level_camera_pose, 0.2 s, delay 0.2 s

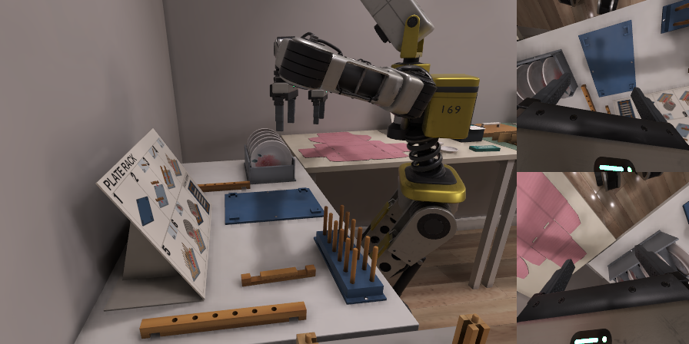R 243 240 1251, 0 100 0, -36 0 -93, 110. L 77 185 909, 0 100 0, -36 0 -93, 110. Base. Camera 447, -1 35 94, 100 3 0
R561560563500600500464500407110 L519546477500600500464500407110 B500500500

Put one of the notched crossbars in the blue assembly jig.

R561560562500600500464500407110 B552505623
